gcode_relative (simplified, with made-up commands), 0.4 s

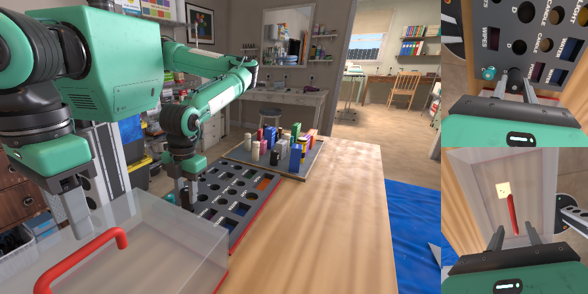R 364 -461 409, 0 1 -100, -97 25 0, 46. L 392 -194 269, 0 1 -100, 97 -25 0, 33. Camera 627 -613 608, -29 88 -39, 95 31 -1

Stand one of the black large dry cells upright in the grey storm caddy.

T2 G91 G1 X-0.1 Y0.5 Z-9.5 A-0.4 B0.1 C-0.5 S29.0
